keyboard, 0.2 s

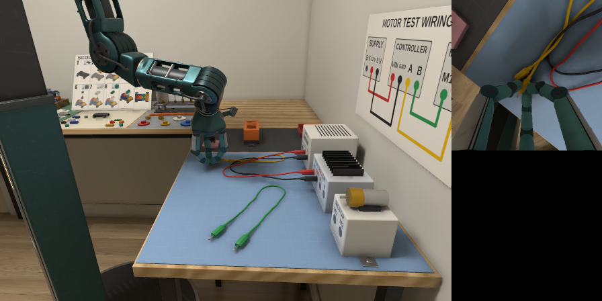R -56 338 743, -1 100 10, 19 10 -98, 8, tips 0 -18 153, 8 4 150, -9 5 149. Base. Camera 364, -1 39 92, 100 3 0

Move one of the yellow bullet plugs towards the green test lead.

> x8
